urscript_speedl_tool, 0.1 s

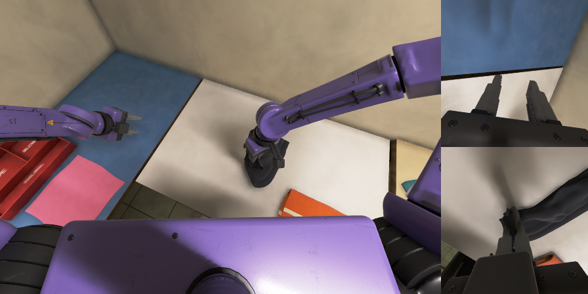R 119 577 246, -6 100 -5, 87 8 49, 8. L -309 541 356, 24 82 52, 33 -57 75, 42. Base. Camera 1460, 0 90 44, 100 0 0

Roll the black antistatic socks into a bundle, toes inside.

speedl(in_tool([-0.002, 0.219, 0.012, 0.10, -0.02, -0.58]), a=5) # right
rq_move(235) # right
speedl(in_tool([0.000, 0.000, 0.000, 0.00, 0.00, 0.00]), a=5) # left
rq_move(142) # left
set_base([0.000, 0.000, 0.00])
